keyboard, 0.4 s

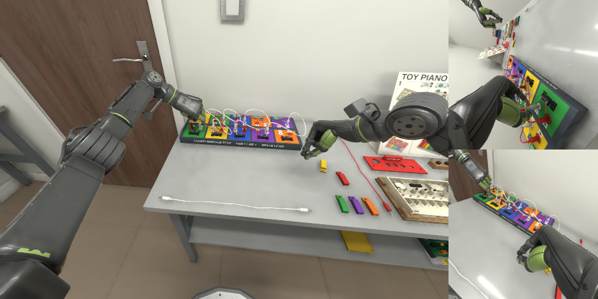R 232 329 348, -36 93 -5, -13 0 99, 0, tips 14 38 124, 19 49 125, 7 44 68, -10 41 61, -21 40 55. L -106 382 600, 22 84 49, -92 2 39, 14, tips 14 -26 125, 15 -66 125, 7 -44 68, -10 -41 60, -21 -41 54. Base. Head 6 42. Camera 464, 0 67 74, 100 0 0

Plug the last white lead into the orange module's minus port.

L> a9 r46 s21 x4 thumb 1 -3 0 index 0 2 1 middle -1 1 6 ring 0 0 4 little 0 2 4
